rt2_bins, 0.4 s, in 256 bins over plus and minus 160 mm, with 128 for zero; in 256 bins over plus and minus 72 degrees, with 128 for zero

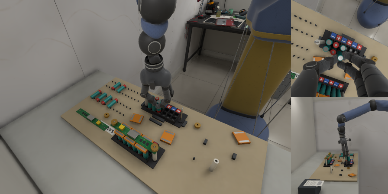R 751 -486 101, -10 3 -99, -20 98 5, 2, tips 0 -15 176, 15 17 179, -15 4 176. Base. Camera 1147 -312 529, -64 -37 -67, -46 88 -5

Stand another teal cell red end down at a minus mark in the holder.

0 128 128 120 128 128 128 255 128 128 128 128 128 128 128 128 128 128 128 128
